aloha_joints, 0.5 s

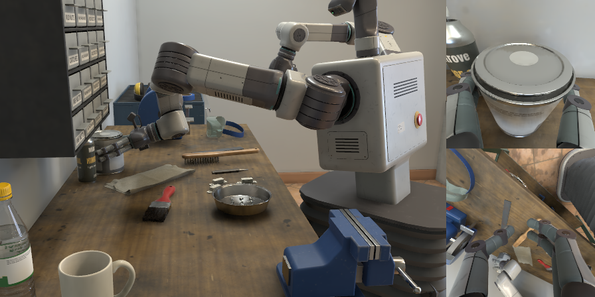R joints 138 55 -110 118 -70 72 66, 458 -121 202, 24 24 -94, -97 12 -22, 20, tips 0 -19 146, 12 18 147, -12 18 147. L joints -62 143 53 90 -147 83 25, 731 390 71, 66 68 -31, 72 -69 0, 126, tips 0 76 145, 12 -74 147, -12 -74 147. Torso joints 219. Camera -420 1184 453, 62 -74 -27, -77 -64 1
[-1.085, 2.494, 0.916, 1.578, -2.570, 1.451, 0.428, 1.00, 0.000, 0.076, 0.145, 0.012, -0.074, 0.147, -0.012, -0.074, 0.147, 2.415, 0.951, -1.923, 2.063, -1.227, 1.253, 1.148, 0.16, 0.000, -0.019, 0.146, 0.012, 0.018, 0.147, -0.012, 0.018, 0.147, 0.219]

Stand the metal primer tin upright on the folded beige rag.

[-1.084, 2.493, 0.916, 1.578, -2.571, 1.449, 0.429, 0.98, 0.000, 0.068, 0.148, 0.012, -0.070, 0.148, -0.012, -0.069, 0.148, 2.414, 0.951, -1.923, 2.063, -1.227, 1.253, 1.148, 0.16, 0.000, -0.019, 0.146, 0.012, 0.018, 0.147, -0.012, 0.018, 0.147, 0.219]
